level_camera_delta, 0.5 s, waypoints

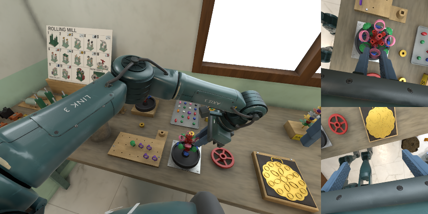R 382 261 169, 0 100 0, 96 0 -27, 110. L 138 421 301, -43 89 13, 27 -1 96, 22. Base. Head 16 41. Camera 547, 0 66 75, 100 0 0

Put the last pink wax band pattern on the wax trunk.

R500500500 L495506502500500500499
